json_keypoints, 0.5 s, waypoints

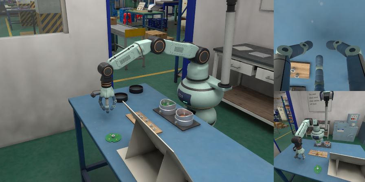R 681 11 65, 0 1 -100, -40 -92 -1, 34, tips 0 -25 147, 22 13 147, -21 12 147. Base. Camera 1151 1257 749, -44 -81 -39, -88 48 0
{"arm": {"points": [680.7, 9.8, 184.9, 691.3, 35.1, 65.0, 669.8, -14.0, 64.8], "thumb": [0.0, -24.7, 146.9], "index": [21.6, 13.0, 147.0], "middle": [-21.3, 12.3, 146.9]}, "base": [0.0, 0.0, 0.000]}

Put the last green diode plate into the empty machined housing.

{"arm": {"points": [680.2, 10.0, 185.0, 690.8, 35.1, 65.1, 669.4, -13.9, 64.9], "index": [21.3, 13.0, 147.0], "middle": [-21.2, 12.1, 147.0]}, "base": [8.9, 74.9, 0.002]}
